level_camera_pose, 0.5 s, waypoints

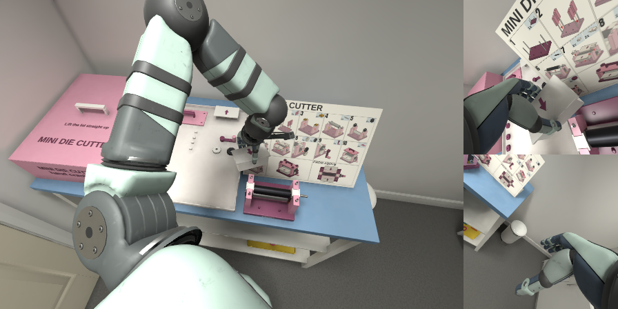R 529 502 -111, 2 100 1, 40 -1 92, 81, tips 13 -10 103, 18 89 104, 4 90 105, -10 90 102. L 59 564 396, 4 97 -22, 25 -23 -94, 59, tips 13 -3 104, 18 -74 105, 3 -74 105, -11 -75 102. Base. Head 43 55. Camera 741, 0 82 57, 100 0 0
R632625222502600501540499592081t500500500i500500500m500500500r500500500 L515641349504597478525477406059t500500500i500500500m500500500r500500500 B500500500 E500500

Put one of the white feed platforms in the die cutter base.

Ri500499500m500501499 L533642348497595468492468406044t499485500i500508500m500504500r500502500
